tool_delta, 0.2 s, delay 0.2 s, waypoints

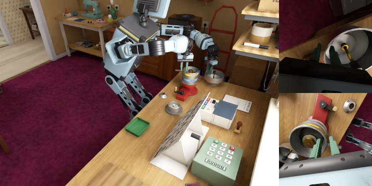R 310 729 1321, 0 100 0, -100 0 3, 24. L 570 858 1494, 0 100 0, 35 0 -94, 26. Base. Camera 1687, -2 58 81, 100 3 0

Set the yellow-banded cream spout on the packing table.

R500500520500500500500 L500500500500501500500 B500500500
